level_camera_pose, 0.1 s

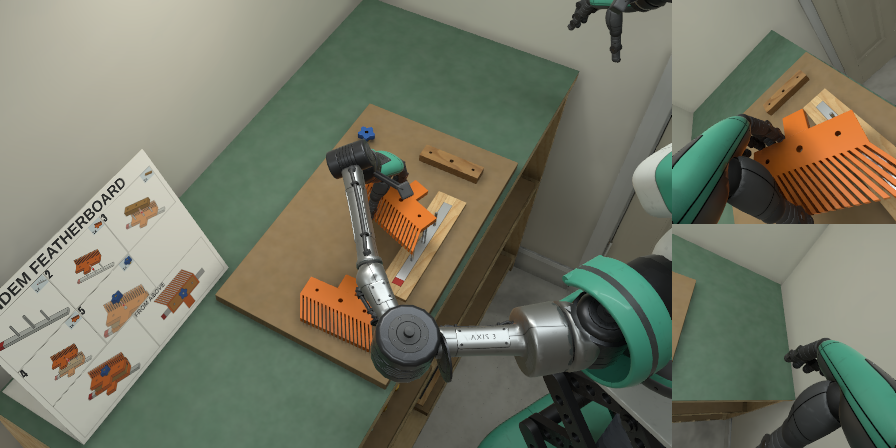R 505 959 1197, 0 100 0, -52 0 85, 96, tips 15 -12 123, 21 106 124, 4 106 125, -13 107 122, -28 104 102. L 91 1128 934, -2 100 1, -60 0 -80, 88, tips 15 5 125, 21 -96 126, 4 -100 125, -13 -104 121, -28 -96 107. Base. Camera 2109, 0 79 61, 100 0 0
R626740549500600500448500585096t500500500i500500500m500500500r500500500l500500500 L523782483498600501440500420088t500500500i500500500m500500500r500500500l500500500 B500500500

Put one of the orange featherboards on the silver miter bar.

L527782483499600501416500446073t499469501i499516502m500512501r500505501
